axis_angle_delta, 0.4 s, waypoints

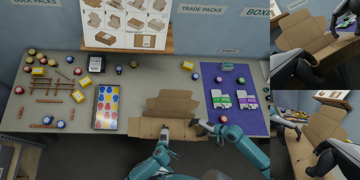R 384 -158 62, -18 32 -93, 83 55 3, 51, tips 15 14 124, 21 80 125, 4 79 125. L 356 2 14, 15 -28 -95, -99 -2 -15, 55, tips 15 -12 125, 21 -81 125, 5 -82 124. Base. Camera 178 244 1095, 40 -4 -92, 2 -100 5

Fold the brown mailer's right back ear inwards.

right position: 1.6 -2.9 0.0; rotation: 0.68 0.32 -0.66 17.3; gripper: 5.1; thumb: 0.0 0.0 0.0; index: 0.0 0.1 0.0; middle: 0.0 0.1 0.0
left position: -0.2 0.0 -0.4; rotation: -0.02 1.00 -0.04 12.2; gripper: 5.5; thumb: 0.0 0.0 -0.1; index: 0.0 0.0 0.0; middle: -0.2 0.1 0.3
